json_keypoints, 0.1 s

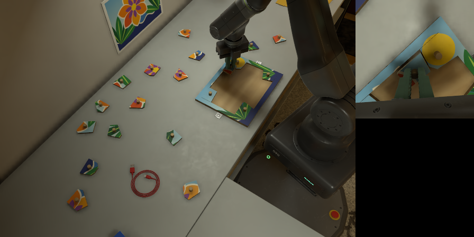R 16 -441 45, 0 0 -100, -92 39 0, 11. Base. Camera 653 114 937, -30 -47 -83, -77 63 -8
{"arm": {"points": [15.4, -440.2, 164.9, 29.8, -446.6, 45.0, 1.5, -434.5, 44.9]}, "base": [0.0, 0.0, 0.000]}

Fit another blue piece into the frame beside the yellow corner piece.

{"arm": {"points": [15.4, -440.3, 163.5, 24.9, -444.7, 43.6, 6.5, -436.8, 43.5]}, "base": [-0.1, 0.1, 0.000]}
